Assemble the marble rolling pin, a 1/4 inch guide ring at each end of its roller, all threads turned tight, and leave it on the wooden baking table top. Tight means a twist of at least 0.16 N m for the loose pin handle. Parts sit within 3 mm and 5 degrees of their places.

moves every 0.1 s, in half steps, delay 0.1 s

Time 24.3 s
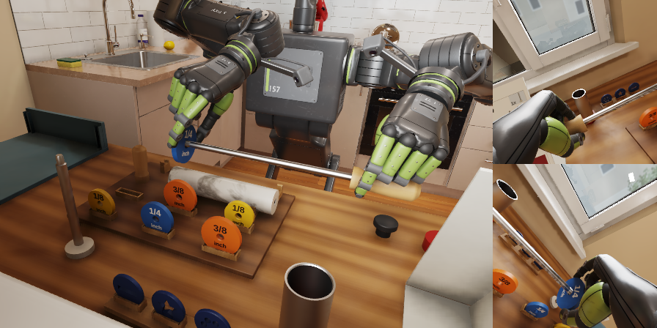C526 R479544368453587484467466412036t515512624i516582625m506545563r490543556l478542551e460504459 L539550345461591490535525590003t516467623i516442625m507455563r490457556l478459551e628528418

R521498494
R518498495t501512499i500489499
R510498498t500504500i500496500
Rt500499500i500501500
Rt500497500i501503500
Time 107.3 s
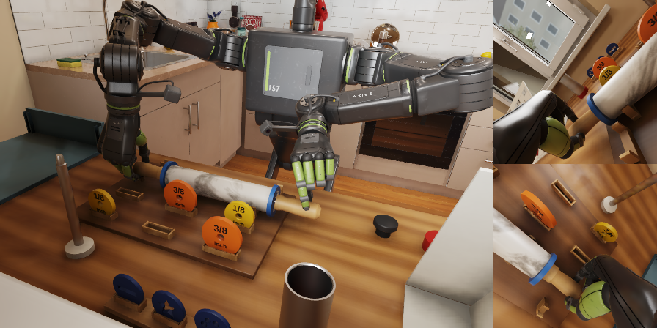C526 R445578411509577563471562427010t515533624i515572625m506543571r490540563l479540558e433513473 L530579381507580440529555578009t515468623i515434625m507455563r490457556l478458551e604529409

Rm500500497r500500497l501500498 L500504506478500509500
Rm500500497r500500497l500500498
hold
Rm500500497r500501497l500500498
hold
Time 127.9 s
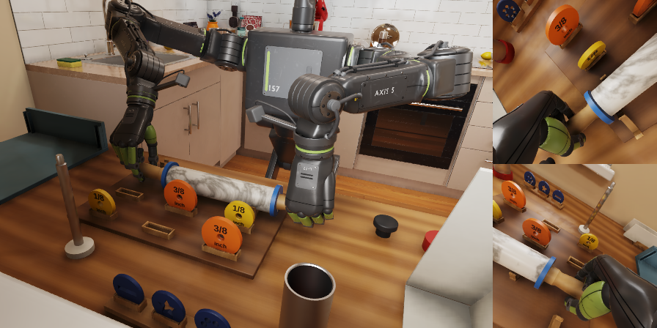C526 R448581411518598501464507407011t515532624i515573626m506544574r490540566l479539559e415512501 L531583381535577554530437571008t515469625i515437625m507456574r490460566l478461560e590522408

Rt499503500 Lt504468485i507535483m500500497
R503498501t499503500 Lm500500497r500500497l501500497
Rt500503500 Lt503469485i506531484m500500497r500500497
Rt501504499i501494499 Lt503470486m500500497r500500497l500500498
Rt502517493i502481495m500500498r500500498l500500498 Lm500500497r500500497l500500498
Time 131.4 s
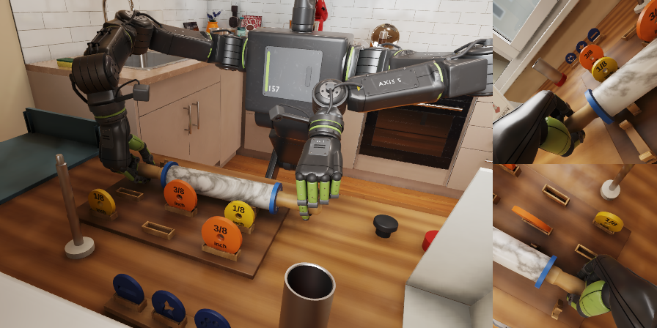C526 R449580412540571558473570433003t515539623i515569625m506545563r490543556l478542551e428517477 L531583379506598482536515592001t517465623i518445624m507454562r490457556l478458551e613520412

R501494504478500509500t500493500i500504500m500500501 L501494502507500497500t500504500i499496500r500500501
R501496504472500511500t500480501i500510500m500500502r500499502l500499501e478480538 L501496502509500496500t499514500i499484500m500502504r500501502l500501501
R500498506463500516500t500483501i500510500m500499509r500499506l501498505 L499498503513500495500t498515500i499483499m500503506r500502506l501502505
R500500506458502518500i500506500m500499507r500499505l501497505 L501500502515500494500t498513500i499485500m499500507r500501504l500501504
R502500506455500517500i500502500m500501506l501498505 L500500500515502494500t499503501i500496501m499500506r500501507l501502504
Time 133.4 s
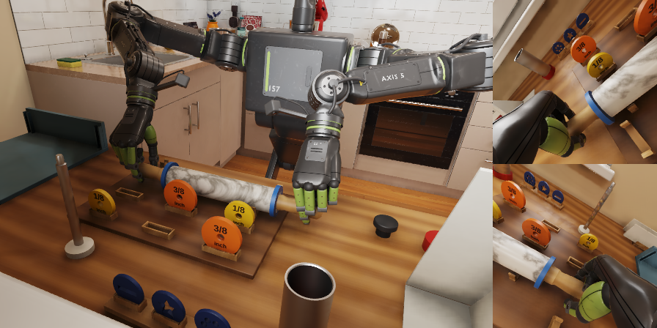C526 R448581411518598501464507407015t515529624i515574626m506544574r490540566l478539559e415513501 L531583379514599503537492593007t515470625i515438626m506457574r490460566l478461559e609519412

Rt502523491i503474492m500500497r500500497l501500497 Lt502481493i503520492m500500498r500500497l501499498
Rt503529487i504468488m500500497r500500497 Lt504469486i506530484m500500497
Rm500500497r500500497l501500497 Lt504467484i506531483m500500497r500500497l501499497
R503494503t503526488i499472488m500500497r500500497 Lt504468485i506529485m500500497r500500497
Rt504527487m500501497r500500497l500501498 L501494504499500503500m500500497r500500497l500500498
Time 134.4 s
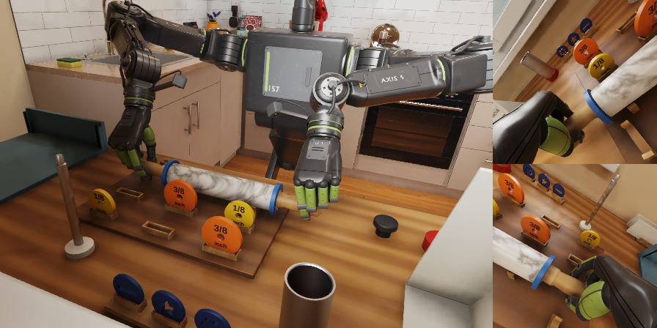C526 R448582411519598508463515408002t518536622i528560624m506546562r490541558l479540552e416513499 L531584379511599494537502593000t516464623i517445623m506455564r491460559l479460553e611519412

R504490499525500488500t503527487i492477489r500501499l500501499 L500492506469500514500
R502492499524500489500 L498492507469500514500i505524487r499499498l500499499
R502494499524498489500t504527487i499478490r499501499 L500494504468500512500
R502494499525498488500i504481492r499502499 L500494504468500512500
R502494499525500488500 L500492504466500513500
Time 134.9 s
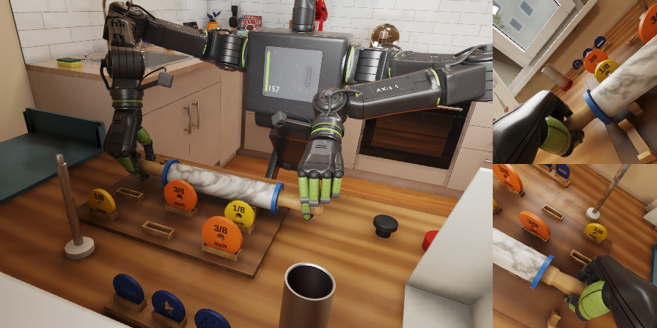C526 R448581411529591531466540415002t519536622i516560623m506546561r490542556l478541551e419513492 L531583378500594466534532588000t516464623i517446623m506454563r490458556l478458551e614523412

R502496499526502490500 L500492506467500515500
R502494499526502490500t503527487i502479490 L500494506469500514500e492524497
R502494499526500490500 L500494506468500512500
R502494499524500491500 L498494507468500512500
R502496499524500491500 L498496507470500511500
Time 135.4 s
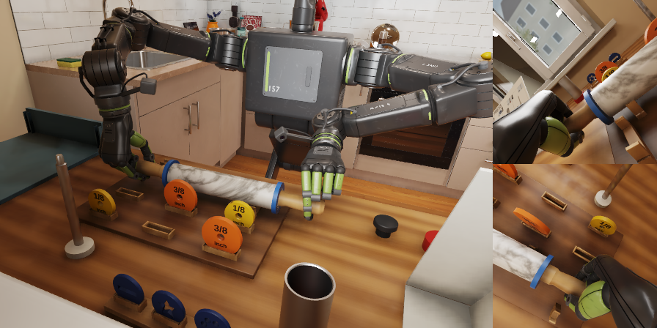C526 R448580412537577551471562427001t520537622i517560623m506547562r490543556l478542551e424516482 L531583378490580440529560575000t516464623i517447623m506454562r490458556l478458551e614530412

R503496501515500494500 L498494505482500509500t504471486i505523488r500499500
hold
Rt502526487 L500492504498500501500
hold
L498494505
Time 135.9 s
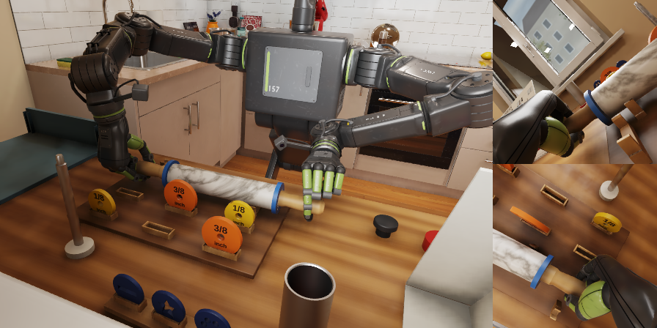C526 R448580412540571558473570433001t520537622i517561623m506547561r490543556l478542551e427518477 L531583377487572432525569568000t516464623i517447623m506454562r490457556l478458551e613534411

R503496501500500500500
hold
Rt501526487
R503494503 Lt505470486i505522489
Rt500516493i501487495 L500492504t503481493i503514494
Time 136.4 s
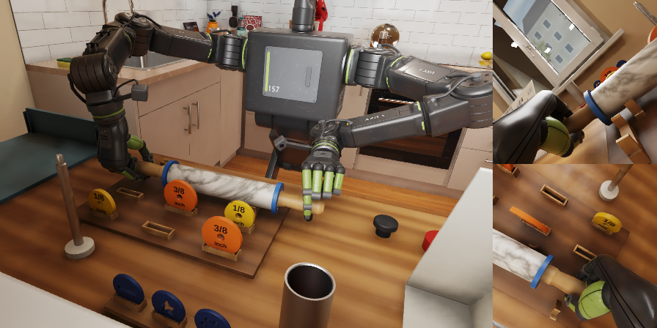C526 R448580412540571558473570433001t519537622i517561623m506547561r490543556l478542551e427518477 L531583377487572432525569568000t516464623i517447623m506454562r490457556l478458551e613534411

R505494502t500503499i500498499m500500501e507492495 L501492504t500497499i500503499
R506494504t500498500i500501500 L503492503502500499500t500502500i499499500m500500501
R506494504495500504500t500497500i500503500 L503494503507500497500t500503500i499497500m500499500
R504494505491500505500t499488500i500506500m500499501r500499501l500499501 L503494503513500495500t500507500i499492501m500500501r500501501l500501501e501482502
R501494504487500505500t498485501i500510500m500499504r500499502l501498503 L503494503521500492500t499512500i499483501m500502504r500501504l500500503
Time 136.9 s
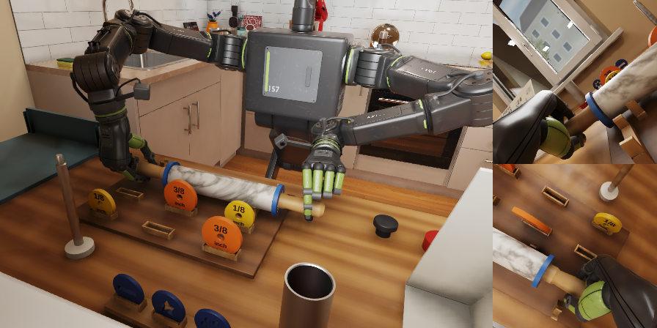C526 R449580412540572556472568432008t519534622i516568625m506547563r490543556l478541551e427517478 L531583377488575435526566570009t516471624i516442624m506454563r490458556l478458551e613534411

R500496504485500506500t497488502i499510501m500498508r500498506l501498505 L501496504528500489500t499512500i499480501m500502508l501502505
R501498504481500507500i499509501m500500506r500499504 L500500500537502486500i499489501m500501504r500501507l500501503
R501500502478500509500t498497501i499502500m500499505r500499506 L501500497545502483500t500502500i500498500m500500506r500501505l501502503e507458506
R503500501474500510500i500498500m500499504r500499505l500500502 L502498499550502481500t500498500i500502500r500501504l501501503
R503498503470500511500i499497500r500499503 L500498500554502479500m500500504r500500502
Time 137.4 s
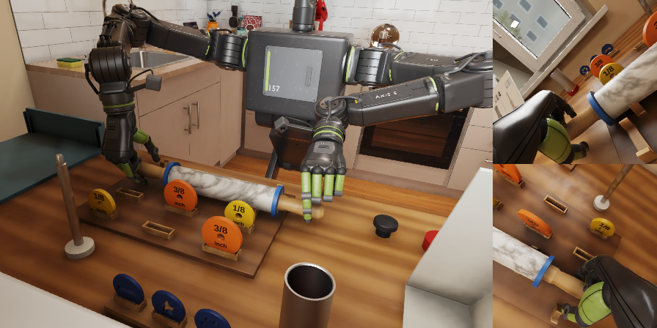C526 R449580412534583543469553421027t516519624i515578625m506545571r490540563l479539556e423514484 L532583378497592461533537587028t515483624i515425625m506456571r490460564l479461557e615526412

R504498505468502512500i500497500m500499502r500500502l500500502 L500500500558502478500l500500502
R504498505468502512500i500498500 L500502500558500478500
R504498505470500511500l501500502e487490533 L498502501556502479500e459480492
R503498503474500510500m500500501 L501504502554502479500
R503500503478500509500 L501504502549502482500
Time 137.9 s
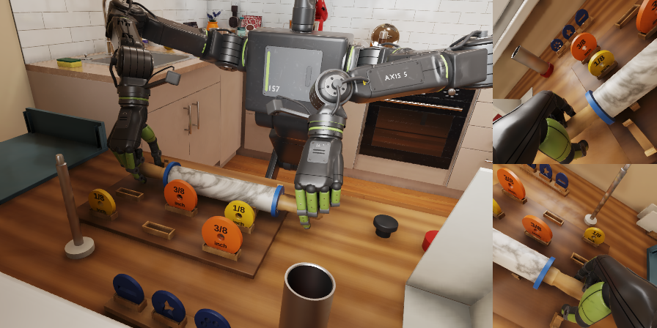C526 R449581411524595517464525410025t515519624i515575625m506543574r490540566l479539559e418512495 L532583379517598512537483592026t515481624i515425625m506456573r490460566l479461559e609517412

R503500503479500508500 L501506502541502484500m500500502
R503500503483500506500 L501506504532500488500
R503500503487500505500 L502506506524500491500
R503498503491500504500 L504506505519500493500
Rt500505500i500495500 L504506505511502496500t500496500i500504500
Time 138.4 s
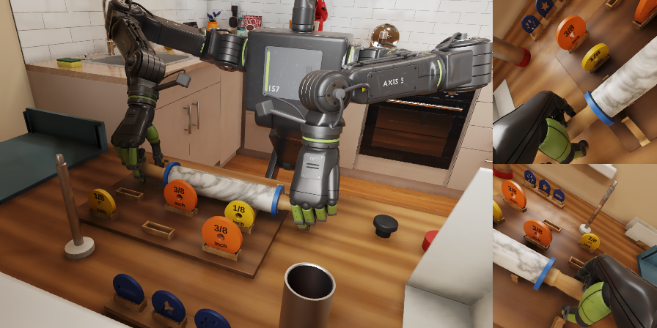C526 R449581411518598502463508407025t515519624i515575625m506543574r490540566l479539560e416512500 L532583380528587541533452581025t515481624i515425625m506457573r490460566l479461559e599519409

R503498501498500501500 Lm500500501
Rt500505500i500495500 Lt500496500i500504500
Rt500504500i499500500 Lt500497500i500504500
Rt500504500i500501500 Lt500497500
Rt499504500 Lt500497500i500504500
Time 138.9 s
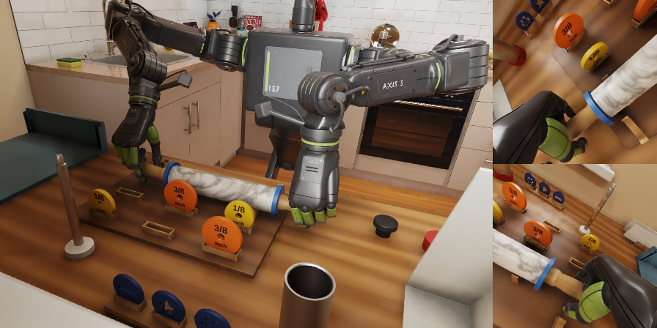C526 R449581410518598500463507407018t515525625i515572626m506543574r490540566l479539560e415512500 L532584380529585543534449579018t515476624i515431625m507457572r490460566l479461559e597520409

Rt499505500 Lt500497500i500504500
Rt500505500i500499500 Lt500497500i500504500
Rt500504500 Lt500497500i500504500
Rt500505500 Lt500502500i500504500
Rt500504500 Li500504500
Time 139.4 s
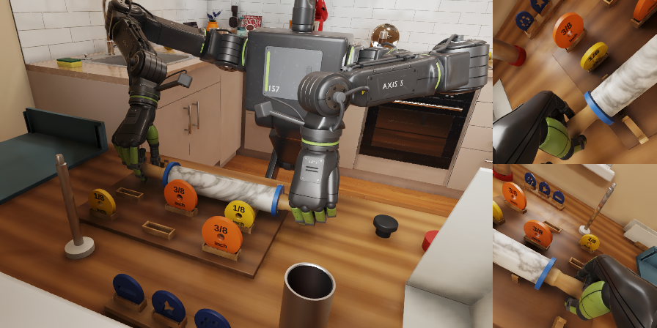C526 R449581410518598500463507407011t515532625i515572626m506543574r490540566l479539560e415512500 L532584380529585543534449579011t515472624i516437625m507457572r490460566l479461559e597520409

Rt500504500 Li500504500
Rt500504500 Li500504500
Rt500505500 Li501505500
Rt501509497i501489498m500500499r500500499l500500499 Lt500493499i501506498
Rt502521491i503476493m500500497r500500497l500500498 Lt501482496i503517493m500500499r500500498l500500498
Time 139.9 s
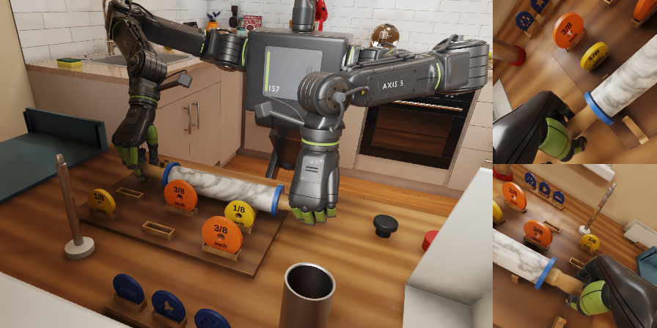C526 R449581410518598500463507407006t515537625i515572626m506544574r490540566l479539560e415512500 L532584380529585543534449579011t515475624i516441626m507457572r490460566l479461559e597520409

Rt504531483i505466486m500500497l500500497 Lt503471490i505527486m500500497r500500497l501500497
Rt504532483i505467486m500500497r500500497 Lt503471488i506529484m500500497r500500497
Rt504532483m500500497r500500497l501501497 Lt503471487i506528484m500500497r500500497l501499497
R501496504501500497500t504530485i504471489m500500497r500500497 L501498504498498501500i505526486m500500497r500500497
R501494502503500497500t503523490i502479493m500500497r500500497l501501498 L503496503494498502500m500500498r500500497l500500498
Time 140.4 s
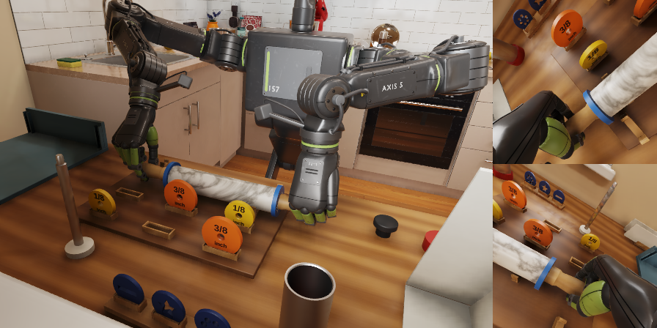C526 R449581410518598501463507407002t515539624i516567624m506545568r490540562l479540555e415512500 L532585380529585543533448579000t516467622i517448623m507455566r490460562l479460555e597520409

R500492500507500497500t503524489i503478493m500500497r500500497l500500498 L503494503489500504500m500500498r500500497l500500498
R500490500513500495500t504527487i504475491m500500497l500500498e511490483 L503492503481500507500
R500490500521502492500t505530484i505472489r500501497l500500498e512490476 L503490503472498511500t502474489m500501499r500499498l500499498e529484508
R500490500524502491500t505532483i505472488m500500498l500501498e515496471 L503490503468498512500e531482509
R500492500525500488500e514500469 L503490503466498513500
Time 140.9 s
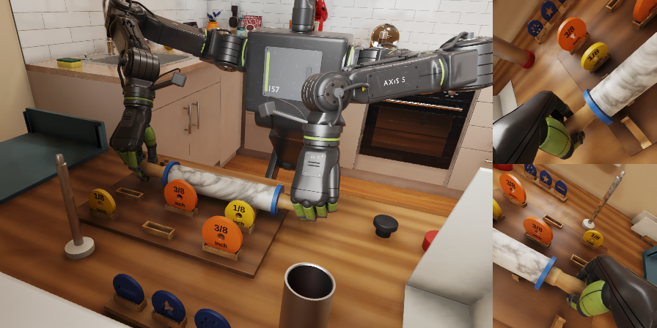C526 R449581411523596514464522409001t515539623i517565624m506546564r490541558l479540552e417511497 L532585380524593529535464586000t516466622i517448623m507454563r490459558l479460552e602518410

R500492500525500488500m500499499r500501499l500501499 L503492503466498513500r499499499l500499499
R499492498524500489500 L501494504469498514500
R500494500524500489500 L501494504469498514500
R498494501525502488500t504531484r499502499 L502494506468500512500t502473488i504523487r500499499
R498496501525502488500 L502494506468500512500
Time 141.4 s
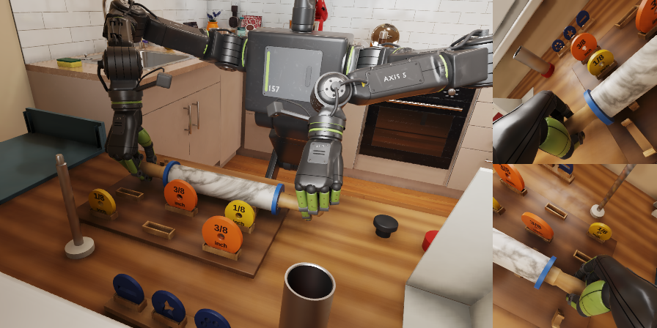C526 R450581411532588536467546418001t516539623i519565625m506546563r490542556l478542551e421512489 L532584379512599501536495593000t516466622i517449623m507454563r490458557l478458551e610517412

R498496501524500489500 L504496505469498514500
R498496501524500489500t505531483 L504498505469498514500
R498496501524502491500 L504498505470498511500
R500496500520502490500 L504496505474500510500e504512500
R500494500511502494500 L503496503485500506500
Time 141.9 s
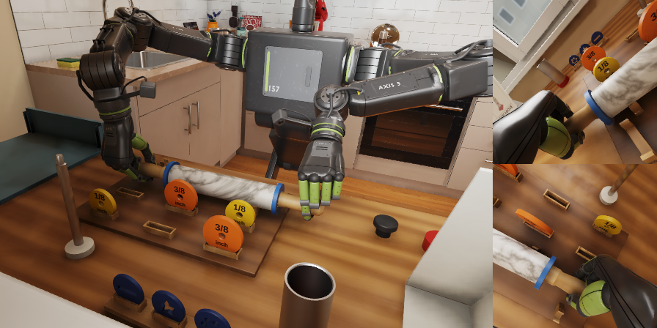C526 R450580411539573556472567431001t516539623i519565625m506546563r490543556l478542551e427516479 L531584379502596473535524591000t516466622i518449622m507454562r490458556l478458551e614521413

L501494504
Rt506531484
R499494503
hold
R501494502t503517493i500485495m500499500 Lt501486495i501512495
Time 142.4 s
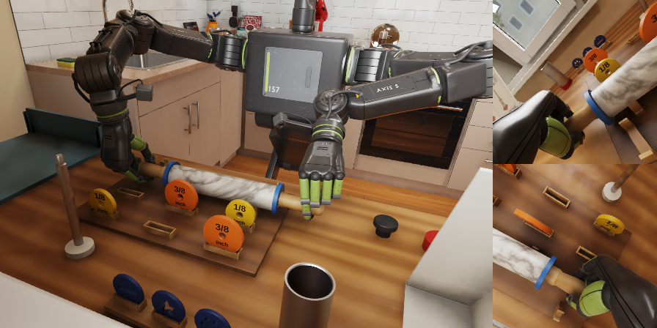C526 R450580412540571558473569433001t516539623i519565625m506546563r490543556l478542551e428517476 L532584379500595469534529590000t516466622i518449622m507454562r490458556l478458551e614521413

R503494503500500500500t499500500i500499500m500500501 L503494503t499500500i500501500m500500501
R504494505498500501500t500498500i501502500 L505494502502500499500t500502500i500498500
R504494505493500503500t500496500i501503500 L505492502507500497500t500503500i500497500
R503494503487502505500t500483500i500509500m500499502r500499502l500499501e490486519 L503492501515500494500t500509500i500488500m500500502r500501502l500501501
R501496504481502507500t499483500i498511500m500498506r501496503l501498505 L501494502522500491500t499514501i499481501m500501505r500501504l501503503
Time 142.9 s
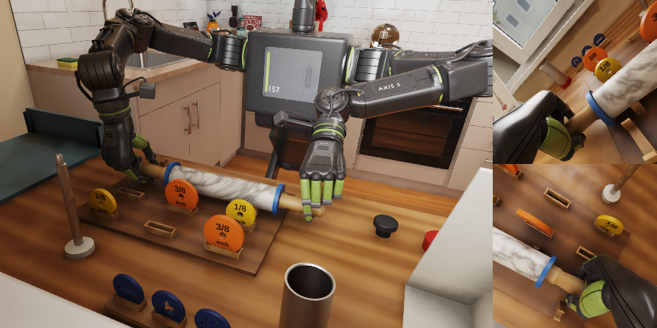C526 R450580412538574556472567431009t516535624i519571625m506546564r490543556l478542551e428516477 L532584379502596473535525591007t516471623i517443624m507454563r490458556l478458551e614521413

R500498504476500509500i496511500m500498507r500499505l500499504 L500496500530500489500t499512501i499479501m500502507l501502505
R500502504470500511500i497504500m500499507r500499503l501498504 L498498501537502486500t500504501i499490501m500501507r500501506l500501503
R499500503462500512500t500498501i498499500r500501505l501499504 L499498498544502481500t500499501i499499501m500501505l500500502
R501500504458500514500i498498500m500500503l501500504e473484553 L499496498548500480500m499500503r500501504l500500502
R502500506461500515500i499497500r500501503 L498498501549500482500r500500502
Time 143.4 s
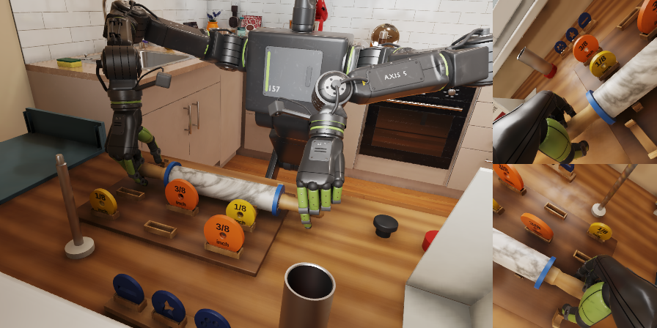C526 R450580411530590533467542416028t515519624i515580625m506544573r490541563l479539557e422512488 L532584380515599506536489593026t515482624i515424625m507457573r490460564l478461556e610516412

R503498507464500514500i500496500r500500502 L499498503545502483500m500500501r500500502l501500502
R502500506468500510500l500500501 L501500502539502485500
R502500506473500508500m500499501r500499501 L501498502532500488500l500500502
R501500504481500507500r500499501 L501498502522500491500
R503498503487500505500e490516512 L501498502515500494500l500500501
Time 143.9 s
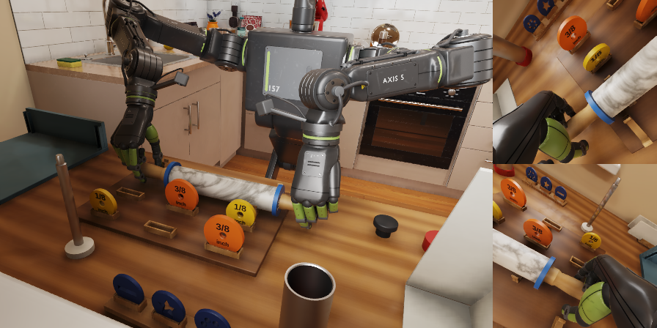C526 R449581411520598505464512407025t515519625i515576625m506543574r490541566l479539560e417510499 L532583381528587540532452582025t515481625i515425625m506457574r490460566l479461559e599517410

R503498503493500503500t500506500i500495500 L503500503509500496500t500494500i500505500
hold
Rt500506500i500495500 Lt500495500i500506500
Rt500505500i500500499m500501500 Lt500495500i500506500
Rt500505500i500501500 Lt500495500i500506500
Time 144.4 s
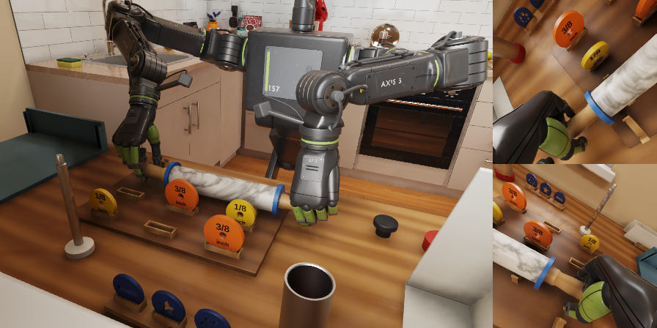C526 R449581411518598500464507407017t515525625i515572626m506543574r490540566l479539560e415512501 L533583381530584545531447579016t515475625i515431626m506457574r490460566l478461559e597518409

Rt500505500 Lt499495500i500506500
Rt500505499 Lt499495500i500506500
Rt500505500 Lt500495500i501506500
Rt500504500 Lt500499500i500503500
Rt500503500 Lt501487495i502514495m500500499r500500498l500500499
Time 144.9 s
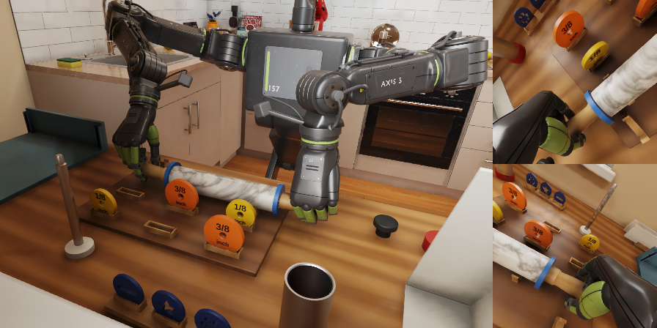C526 R449581411518598500464507407011t515533625i515574626m506544574r490540566l479539560e415512501 L533583381530584544531447579007t515469625i515438626m506457574r490460566l478461559e597518409

Rt500504500 Lt503474489i505525488m500500497r500500497l501500497
Rt500504500 Lt504466484i507533483m500500497r500500497
Rt500504500 Li506530485m500500497r500500497l501499497
R501498502t500505500 L500494500i506528485m500500497r500500497
Rt501506498i501492499l500500499 Lm500500497r500500497l500500498
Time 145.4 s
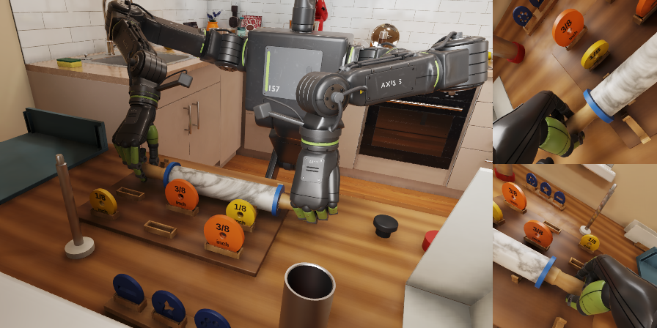C526 R449581411518598500464507407006t515537625i515574626m506544574r490540566l479539560e415512501 L533584381531584545531447579000t516465623i516444624m507456568r490460562l479460556e597518409

Rt502519492i502478495m500500497r500500497l500500498 Lt503470486m500500497r500500497l500500498
Rt503530484i504467488l501500497
Rt504532483i505467487m500500497r500500497 Li505526486m500500498r500499497l500499498
R501494502500500500500t505533482i506467487m500500497r500500497l501501497 L501494502498500501500
R501494502502500499500i506468488m500500497r500500497 L501492502496500501500
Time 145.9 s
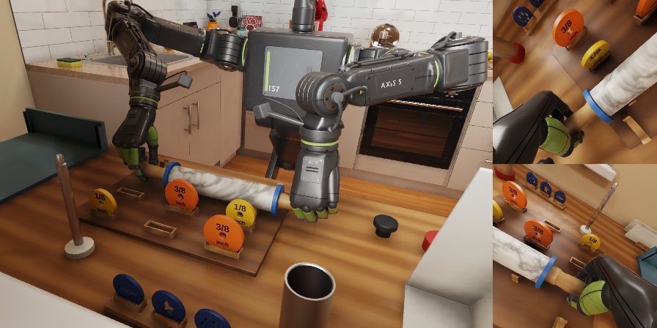C526 R449581411518598501464507407002t515540624i514569625m506544570r490540563l479539557e415512501 L533584381531584545531447579000t516464623i517445623m507454564r490459558l479460553e597518409

R500494500504500499500t504530485i505471489m500500497r500500497l500500498 L501492502493500503500i505525487r500499499l500499499e508492503
R500492500509500496500t503523490i504477493m500500497r500500497l500500498 L501492502487500505500e513484506
R500490500515500494500t502520492i503480495m500500497l500500498 L503492503479500508500e524488506
R500490500522500491500t502514495i503485497m500500497r500501497l500501498 L503490503472498511500r499499499e531488508
R500490500526500490500m500500497l500501498 L503490503469498514500
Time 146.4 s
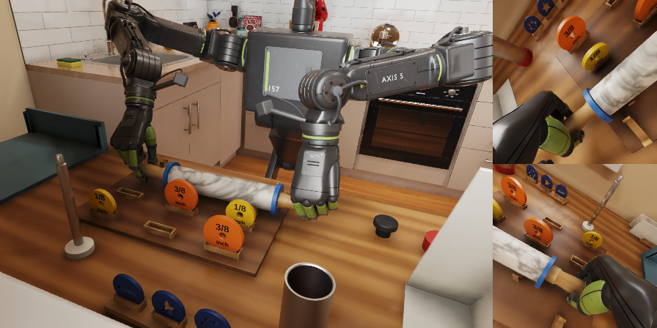C526 R449581411521597510465517408002t515540624i515570625m506544565r491540558l479540553e416512499 L532583381527590534533458585000t516463622i517445623m507454563r490458557l478459551e600516410

R500492500526500490500t502518493i503481495m500501498 L503490503467500515500
R500494500524500491500t501517493i502482495r499501499l500501499 L503492503468500512500
R500494500524500491500t501515494i502484496 L501494504468498512500
R498494501524500491500r499502499 L501494504468498512500
R498494501524500491500 L503492503468500512500
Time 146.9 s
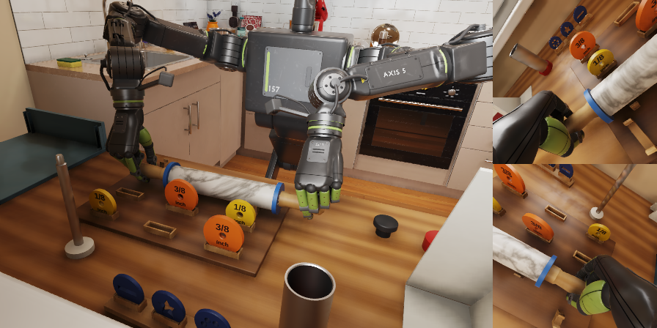C526 R450580411531589533468542415003t516540624i516570625m506545563r490542556l478542551e420513491 L532583380516599506536488593000t516464623i517446623m507454563r490458556l478459551e608515412

R500496500527500492500 L503492503469500514500e517504504
R500496500527500492500t501518493i502480494 L503494503469498514500e514504503
R500496500524500491500t501521491i502477493 L503494503468498512500
R498498501524500491500t502524489i503474491 L502494506468500512500
R498496501519500493500t503527487i504471489 L501494504476500509500
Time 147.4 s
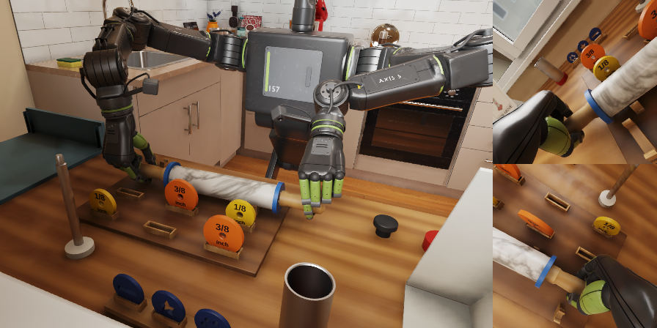C526 R450580412538576553472564428001t515541624i515570625m506545563r490543556l478542551e425516481 L532583380505597478535519592000t516464623i517446623m507454563r490458556l478459551e613516413

R499496503509500496500t504529485i505468488
Rt504531484i505467487 L501494502497500503500
hold
hold
Li505524488m500501500r500499499
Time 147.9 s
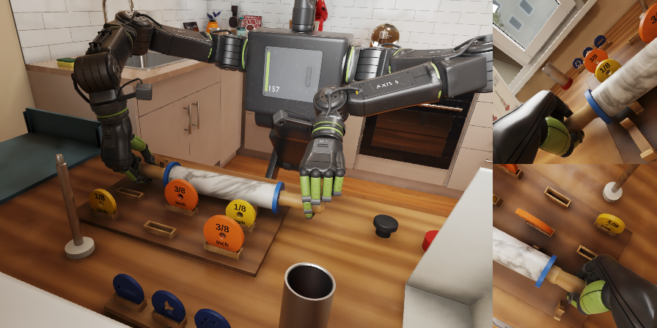C526 R450580412540571558474570433001t515542623i516569625m506545563r490543556l478542551e428518477 L532583380501595470534528590000t516464623i517446623m507454562r490458556l478459551e614518413

Rt503527486i504470489 Lt503474489i504522490
R501494502t501513495i501486497 L503494501t501488496i502510496
R503494503t500499500i501500500 L503494503t500501500i499500500m500500501r500501500
R504494505496500501500t500497500i501502500 L503494503504500499500t499502500i499498500
R503496503493500503500t500496500i501503500 L503494501511500496500t500503500i500497500m500499500
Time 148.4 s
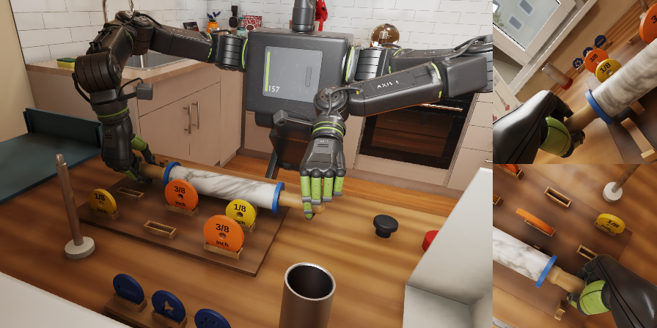C526 R450580412540571558474569433004t515540624i515572625m506545563r490543556l478542551e428518477 L532583379501595470534528590003t516467623i516444624m507454563r490458556l478458551e614519413

R501496504487500505500t500480500i500510500m500500502r500499502l500499501 L501494502519500493500t499512500i499486501m500501503r500500503l500501502
R501498504479500508500i500511500m500498507r500498506l501498505e484484525 L499494503528500489500t499514500i499483500m500501504r500501504l500501503
R500498504474500510500t500486500i500505500m500498507r500500505l500499503 L500498500537502486500t499513500i499484500m500502507r500502507l501503504
R499500503468500512500m500499507r500499503l501498503 L499500498547502482500t500504501i500494501m499500506r500501505l501501505
R501502502463500514500i499500500m500500505r500500502l501498503 L499500496554500479500i500500501m499501505r500500504e459486492
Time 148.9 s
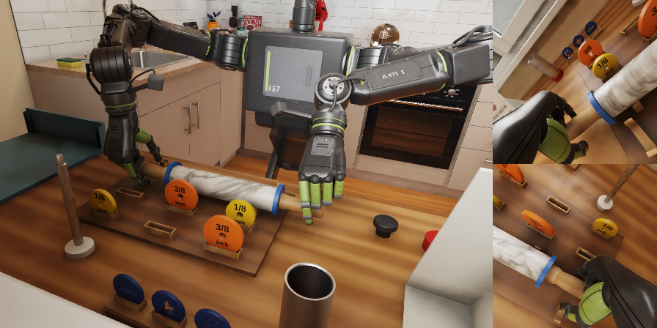C526 R450580412534583545470555422026t515520624i516580625m506543570r490541561l478540555e424514483 L533583380511599494536501593029t515483624i515423625m507456569r490460562l478461555e612515413

R501500504459500516500r500500502 L497500499560500477500t500498500m500501504r500500502l500499503
R502498506461502515500r500500502 L498500501558502478500r500500502l500500502
R502498506464500512500i500496500r500500502l500500502 L499502503552502480500t500499500i500501500
R501500504469500510500i500494500m500500501r500500502e488496530 L501502502543500484500r500500501
R501500504476500509500r500500502 L500500500536500486500
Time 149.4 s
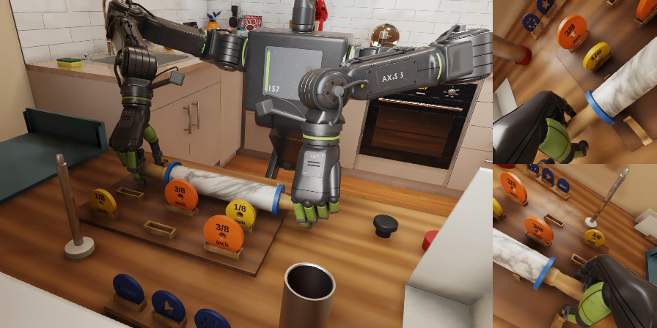C526 R449581411522597513465520408026t515519624i515578625m506543574r490541564l479538558e417512496 L533583381530586542531450580026t515482624i515425626m506457574r490460566l478461559e598515410

R503498503483500506500l500501501 L502500499526500490500
R503498503489500504500t500501500i500498500r500499501 L501500502517500494500t500498500i500503500
R501498504493500503500t500504500i500495500 L501498502507500497500t500495500i500505500
Ri500495500 Li500505500
R503498501t500504500i500495500 Lt500496500i500505500
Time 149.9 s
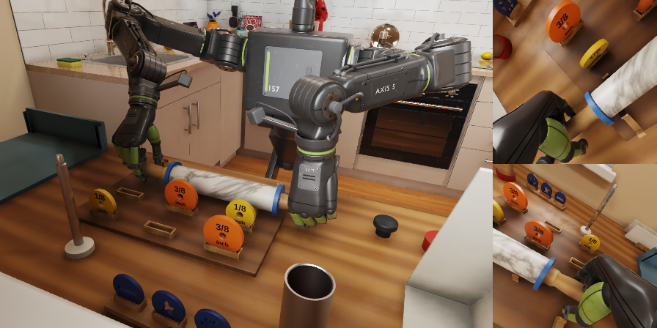C526 R449581411518598500465506407021t515521624i515572625m506543574r490540566l478539560e415512501 L533583381535575557527434570020t515478624i515429626m506457574r490460566l478461559e589519409

Rt500503500i500495500 Lt500496500i500505500
Rt500503500i500495500 Lt500496500i500506500
Rt500503501i500499500 Lt500496500i500506500
Rt500503500 Lt500496500i500506500
Rt500504500i500501500 Lt500496500i501506500
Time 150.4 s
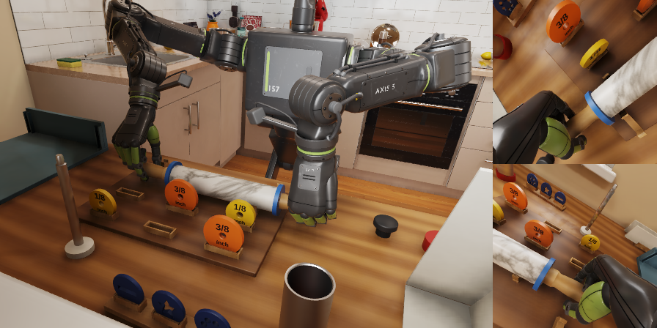C526 R449581411518598500465507407015t515526625i515568626m506543574r490540566l478539560e415512501 L533583381535575556527434570011t515472624i515437626m506457574r490460566l478461559e589519409

Rt500505500 Lt500496500i500501500
R501498502 Lt500495500
Rt500504500 Lt500497499i501507498
Rt500505500 Lt501485495i503521493m500500498r500500498l501500499
Lt503473489i506532486m500500497r500500497l501500497
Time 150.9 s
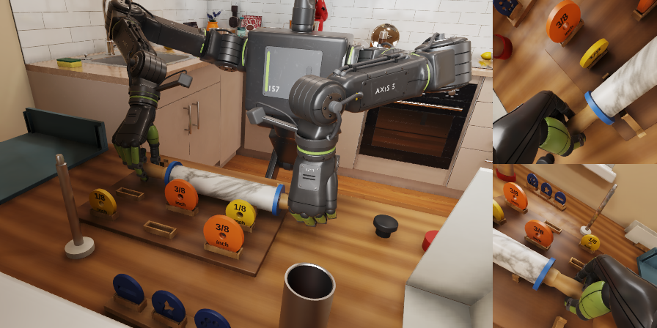C526 R449581411518598500465507407009t515532625i515569626m506543574r490540566l478539560e415512501 L533583381535575556527434570006t515469624i516439626m506457574r490460566l478461559e589519409

Rt500508498i501490498m500500499l501500499 Lt503467485i507535482m500500497r500500497
Rt502520492i504477493m500500497r500500497l501500497 Lm500500497r500500497l501500497
Rt504531485i506467486 Lm500500497r500500497
R503496501502500499500t504532484i505467485m500500497r500500497l501500497 Lm500500497r500500497l500500498
Rt504533484m500500497r500500497l501500497 L503494501496500501500m500500497r500500497l500500498
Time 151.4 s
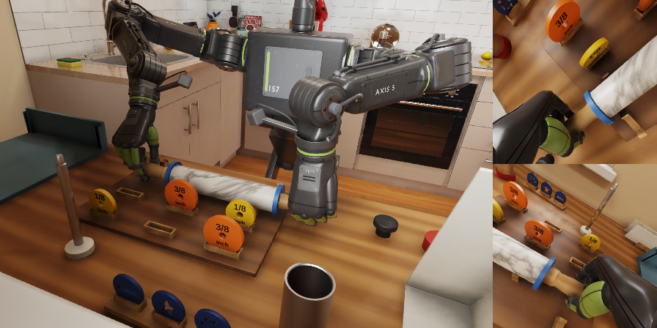C526 R449581411518598501465507407004t516535624i515564625m506544571r490540563l479539557e415512501 L533583381535575556527434570000t516465623i516443625m507456568r490460561l479461555e589519409

R500494500506500498500i506470487m500500497 L503494501493500503500
R500492500509502496500m500500497r500500497l500500498 L503492501487500505500m500500497r500499498l500499498e514486503
R500490500517502494500m500500497r500501497l500500498 L503490503481500507500e524478506
R500488500522500491500 L503488503474500510500
R500490500528500489500m500500497r500501498l500501498 L503490503470500511500i506530484m500499499r500499499l500499499
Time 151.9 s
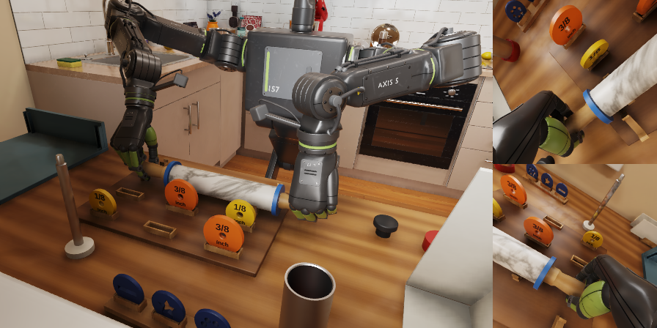C526 R449581411521597512465519408002t515537623i515563624m507545566r490540559l479539553e417511498 L533583381532582548530443577000t516464623i517445624m507455564r490459558l479460552e593516409

R500492500530500489500 L503492503467498515500
R497494499532500488500 L503492503465498515500
R497494499532500488500t504530485m500500499r500501499l500501499 L503492503464500514500i506529485r499499499l500499499
R498496501532502488500e527504453 L503492503466500513500
R498496501532502488500 L503494503466500513500
